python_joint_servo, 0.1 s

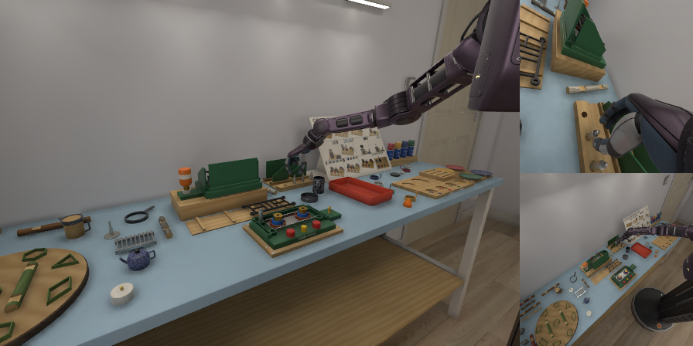R joints 42 43 -48 58 69 -41 -17, 589 -314 68, 1 0 -100, 95 30 0, 22, tips 12 22 104, 20 57 105, 5 57 106, -9 34 55, -18 33 50. Torso joints 753. Base. Camera 182 565 355, 52 -80 -29, -84 -55 -1
arm.servo_j([0.741, 0.748, -0.843, 1.015, 1.209, -0.712, -0.292])
arm.gripper.move(0.022)
arm.move_thumb(0.012, 0.022, 0.104)
arm.move_index(0.020, 0.057, 0.105)
arm.move_middle(0.005, 0.057, 0.106)
arm.move_ring(-0.009, 0.034, 0.055)
arm.move_little(-0.018, 0.033, 0.050)
torso.move(0.753)
base.move(0.000, 0.000, 0.000)

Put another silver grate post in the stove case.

arm.servo_j([0.730, 0.710, -0.840, 0.946, 1.228, -0.678, -0.347])
arm.move_thumb(0.012, 0.021, 0.104)
arm.move_middle(0.005, 0.057, 0.105)
